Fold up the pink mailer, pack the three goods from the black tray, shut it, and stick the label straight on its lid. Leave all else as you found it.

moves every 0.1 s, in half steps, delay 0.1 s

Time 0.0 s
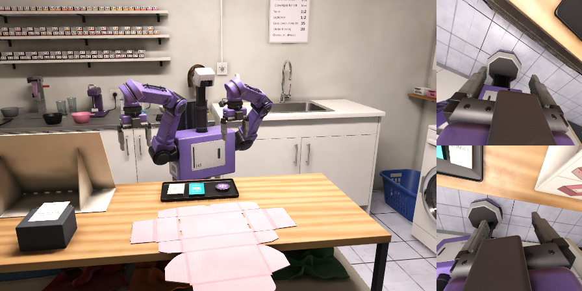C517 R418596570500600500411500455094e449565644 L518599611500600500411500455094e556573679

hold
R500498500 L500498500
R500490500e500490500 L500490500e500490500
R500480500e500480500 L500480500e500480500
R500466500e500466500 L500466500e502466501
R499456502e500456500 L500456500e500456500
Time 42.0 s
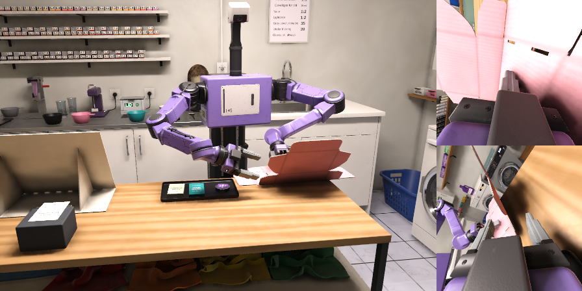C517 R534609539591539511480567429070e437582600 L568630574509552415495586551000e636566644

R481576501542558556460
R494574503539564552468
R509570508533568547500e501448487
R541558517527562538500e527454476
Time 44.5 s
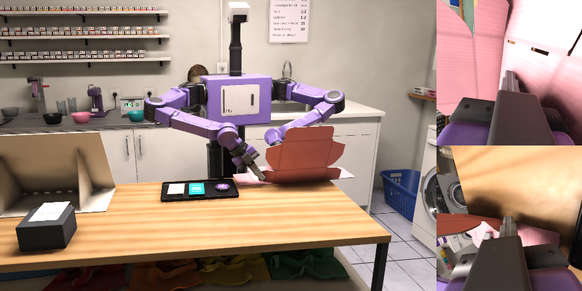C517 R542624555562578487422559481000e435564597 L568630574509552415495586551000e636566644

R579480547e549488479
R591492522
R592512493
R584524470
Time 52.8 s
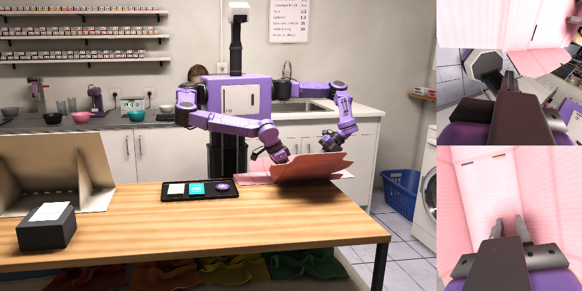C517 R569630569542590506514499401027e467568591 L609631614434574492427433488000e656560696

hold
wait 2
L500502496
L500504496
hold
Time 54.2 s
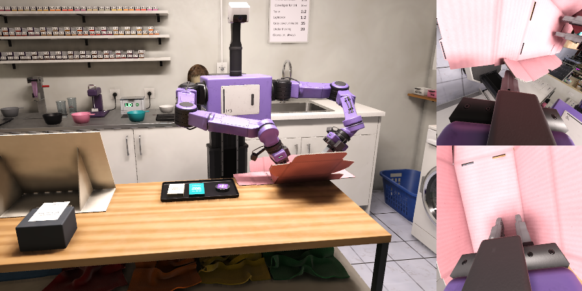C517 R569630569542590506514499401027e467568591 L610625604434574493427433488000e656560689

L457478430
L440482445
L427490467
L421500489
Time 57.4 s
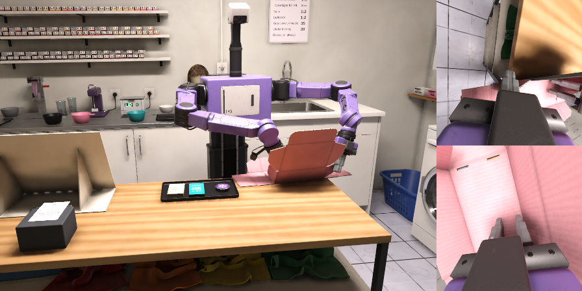C517 R568630570542591506515500401028e466569591 L615622567468587463407463493000e651557665

L409486501e491490479
L412504480e481498457
L420524459e472508440
L435542449
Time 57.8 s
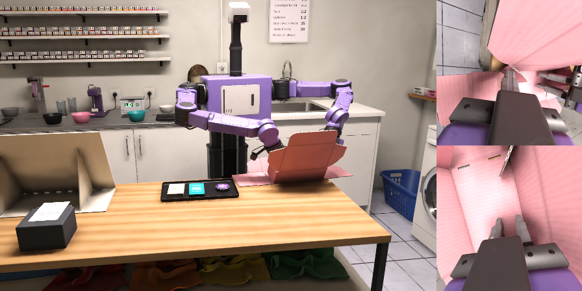C517 R568630569542591506515500401028e466568591 L601620568468588463407463492000e650554664

L460536457
L483522477
L508494507
L525476528
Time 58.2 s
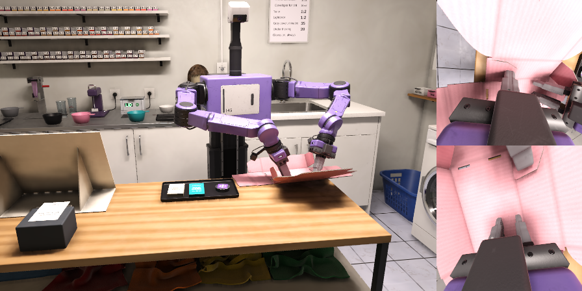C517 R568630569542591506515500401028e467568591 L594625562468588464407463493000e646556655

L543468538
L550472538
L556482527
R503514499 L555492517
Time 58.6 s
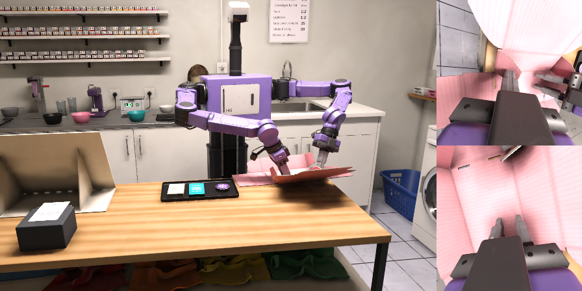C517 R568630569542591506515500401028e467568591 L600620568468587463407463493000e649554662

R503496499 L551502508
R500468500e495486497 L549502503501504498500
R485422505e475464495 L548484509498524492500
R463380520505506499500e447442495 L547458518493550484500
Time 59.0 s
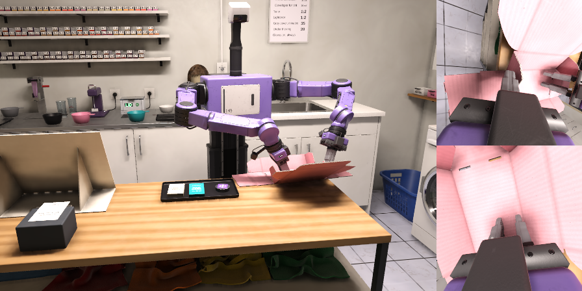C517 R569628569542591506515500401028e467567591 L609620569468588464407463494000e652554667

R434378555519530495500e407436502 L531442527487576479500
R412404590534560492500e375448514 L511444529484594475528
R398446617552586490500e354466529 L489454524482604476500
R396476629563600490472e353478543 L471464518481608477500
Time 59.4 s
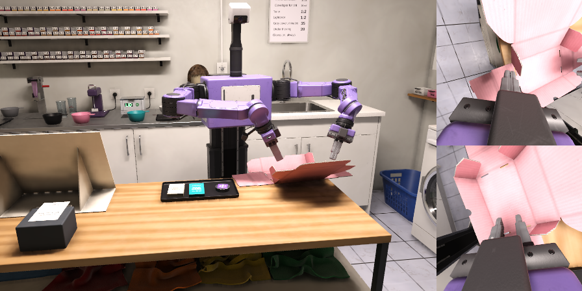C517 R558610578546589507495510401028e454558591 L614611574465589472410475535015e653554670

R398504630572604491500e358492555 L454480513480610482500
R404524620577604491500e365508566 L439492506478608485500e488506472
R414560598579604490500e380528569 L422512499478606490500e476518445
R427592571581600491500e404546567 L410530492478598494500
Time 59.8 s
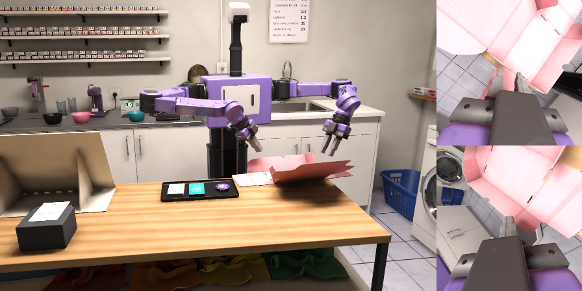C517 R542610598556582510445546430000e430556599 L606608576461591485446491584028e651554665

R453618533571584492500 L411556486486574497500
R480620502557564493500 L422574483491546499500
R499590490534538497500 L437588482496522500500e470538455
L447588484e474540465
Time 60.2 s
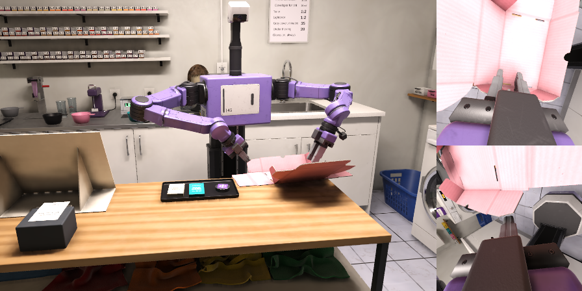C517 R534628603565575512427566484000e418564607 L592616573459591494484499599028e646557655

L463564488e482532478
hold
hold
hold
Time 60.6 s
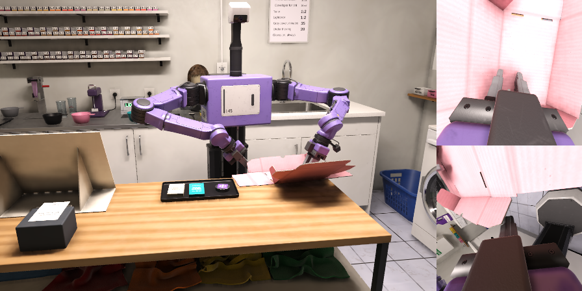C517 R535632603566574513426567490000e419567607 L586626571458591494486500599028e642563650

R500500500
hold
hold
L499500502
R493500496500498500500 L497506505500496500500
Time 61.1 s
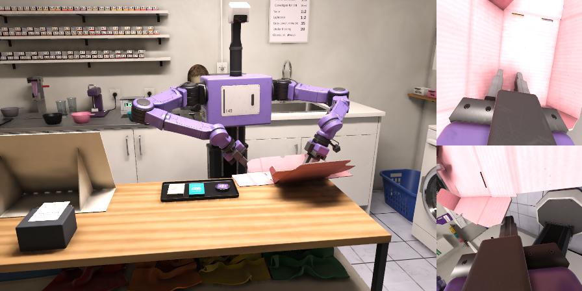C517 R535632603566574513426567490000e419567607 L586626571458591494486500599028e642563650

R484498488500492500500 L492518509500490500500
R480488470500488500500 L491528511500488500500
R488472449 L492532509
R505456431 L497526505
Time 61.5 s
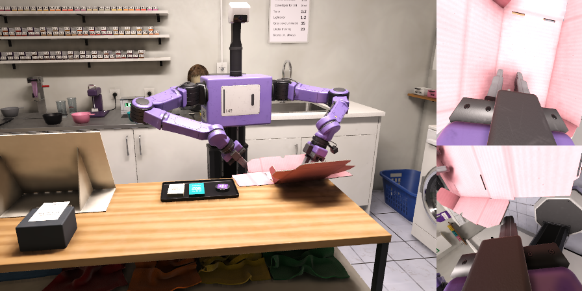C517 R532631600565574515427567487000e418566608 L585629573459591492481500598028e643563651

R522450425
R542452430
R563458446e555492460
R580468470e566496457
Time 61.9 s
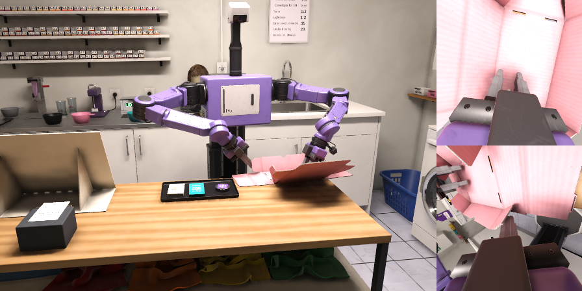C517 R536623589565574516427567486000e422563604 L585630573459591491480501598028e643564652

R591482494e572502458
R588500520
R579520543
R558526547
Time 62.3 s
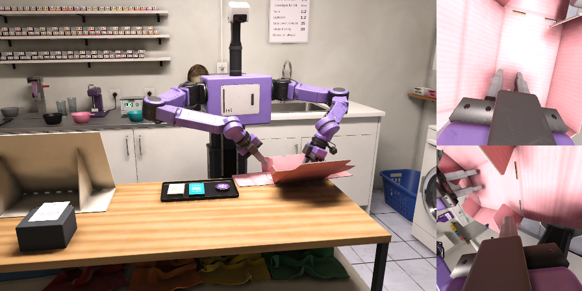C517 R550621588565575516427567486000e433563598 L585630573459591491480501598028e643563652

R533520535
R504504505
R476484473 L499518502
R455476454
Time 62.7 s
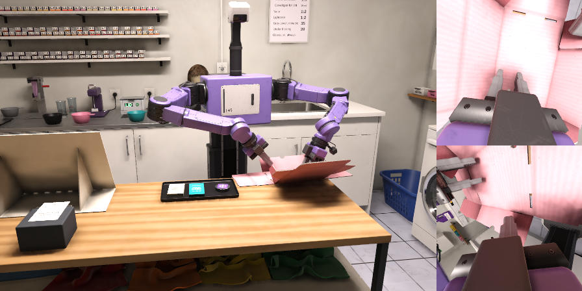C517 R555623593565574516427567486000e439563595 L585630573458591491480501598028e643563652

R443478451e450500522
R439488462
R442498476500500500500
R449488480492490502500
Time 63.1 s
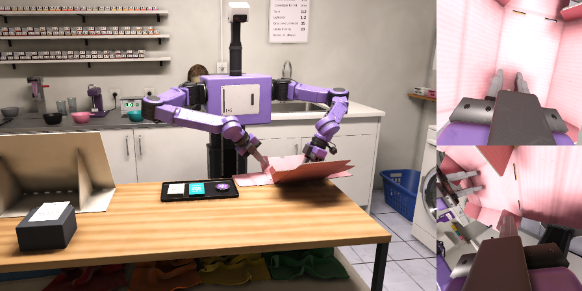C517 R546620586565574516427567486000e432562598 L585630573459591491480501598028e643563652

R458466473477472508500
R471452463462448515500
R489454455449428521500e538468478
R503464451443414523540e563476467
